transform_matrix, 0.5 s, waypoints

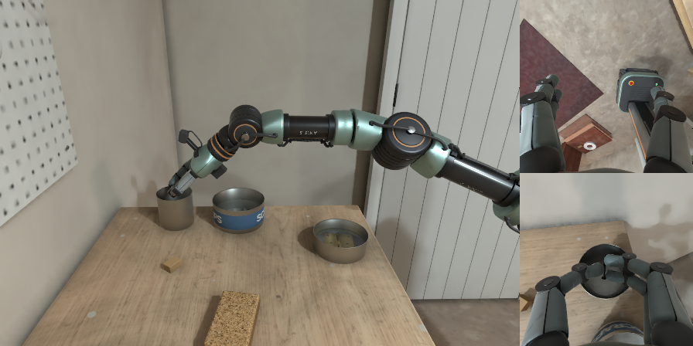R 508 -886 88, 42 -61 -67, -79 -61 7, 0, tips 0 -11 129, 12 6 131, -12 6 131. L 411 361 -4, 0 0 -100, 0 -100 0, 126, tips 0 75 145, 12 -74 147, -12 -74 147. Camera 900 -222 446, -66 -64 -39, -70 72 0
right matrix: 0.455 -0.787 0.417 0.508 -0.499 -0.614 -0.612 -0.886 0.737 0.070 -0.672 0.088; gripper: 0.000; thumb: 0.000 -0.011 0.129; index: 0.012 0.006 0.131; middle: -0.012 0.006 0.131
left matrix: 1.000 0.000 -0.002 0.411 0.000 -1.000 0.001 0.361 -0.002 -0.001 -1.000 -0.004; gripper: 0.126; thumb: 0.000 0.075 0.145; index: 0.012 -0.074 0.147; middle: -0.012 -0.074 0.147

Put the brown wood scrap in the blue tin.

right matrix: 0.455 -0.786 0.417 0.508 -0.499 -0.614 -0.612 -0.886 0.737 0.071 -0.672 0.092; gripper: 0.040; thumb: 0.000 -0.030 0.130; index: 0.012 0.028 0.131; middle: -0.012 0.027 0.131
left matrix: 1.000 0.000 -0.001 0.411 0.000 -1.000 0.000 0.361 -0.001 0.000 -1.000 -0.004
